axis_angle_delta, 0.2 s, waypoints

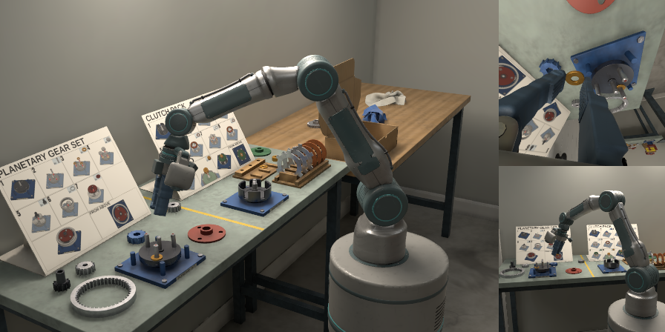R 529 383 112, 11 34 -93, -78 61 14, 28. Base. Camera -450 1593 838, 46 -81 -36, -87 -49 -2

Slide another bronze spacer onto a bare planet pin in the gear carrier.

position: -1.1 5.4 0.1; rotation: 0.49 -0.33 -0.81 3.3; gripper: 2.4
base: 0.0 -0.1 0.0
